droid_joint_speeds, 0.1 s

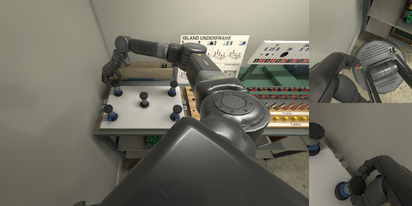R joints 71 49 -72 78 102 -61 -44, 539 -241 943, 0 0 -100, 43 90 0, 38, tips 15 19 124, 24 72 126, 7 72 126, -10 40 63, -21 40 57. L joints -35 10 -4 140 22 -102 28, 101 145 789, -61 -35 -71, -75 -2 66, 96, tips 15 12 123, 21 -106 124, 4 -106 125, -13 -107 122, -28 -104 102. Torso joints 336. Base. Head -46 54. Camera 48 -54 1417, 40 -42 -81, -72 -69 1

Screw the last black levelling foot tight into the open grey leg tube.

[0.10, 0.19, -0.30, 0.71, -1.50, 0.42, 2.63, 0.75, 0.000, 0.000, 0.000, -0.003, -0.010, -0.001, -0.008, -0.010, 0.001, 0.000, 0.000, 0.000, 0.000, 0.000, 0.000, 0.00, 0.00, 0.00, 0.00, 0.00, 0.00, 0.00, 0.00, 0.000, 0.000, 0.000, 0.000, 0.000, 0.000, 0.000, 0.000, 0.000, 0.000, 0.000, 0.000, 0.000, 0.000, 0.000, 0.000, 0.000, 0.000, 0.00, 0.00, 0.00]
